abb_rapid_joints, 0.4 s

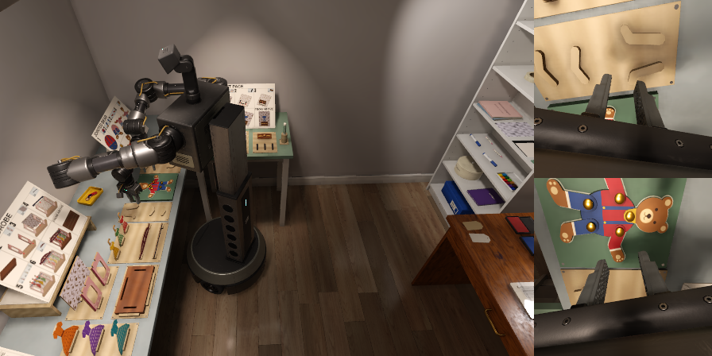R joints 89 -15 -109 97 -71 -3 75, 371 81 96, 0 1 -100, 80 60 1, 40. L joints 87 44 -122 137 -67 -26 90, 321 288 67, 0 0 -100, 100 2 0, 31. Torso joints 797. Base. Camera -697 1062 1318, 25 -66 -71, -94 -35 0
T_ROB_R: MoveAbsJ [89.5,-15.0,-108.9,96.8,-71.2,-2.9,74.7], vmax, fine, tool0;
T_ROB_R: g_MoveTo 39.9;
T_ROB_L: MoveAbsJ [87.5,43.6,-122.0,137.4,-67.1,-25.6,90.1], vmax, fine, tool0;
T_ROB_L: g_MoveTo 30.5;
Set_torso [797.2];
Set_base [0.0,0.0,0.0];

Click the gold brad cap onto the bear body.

T_ROB_R: MoveAbsJ [91.5,-13.8,-108.3,98.1,-71.3,-0.9,74.9], vmax, fine, tool0;
T_ROB_L: MoveAbsJ [87.8,43.5,-122.0,137.7,-67.3,-25.4,90.5], vmax, fine, tool0;
Set_torso [795.4];
Set_base [-0.1,0.0,0.0];
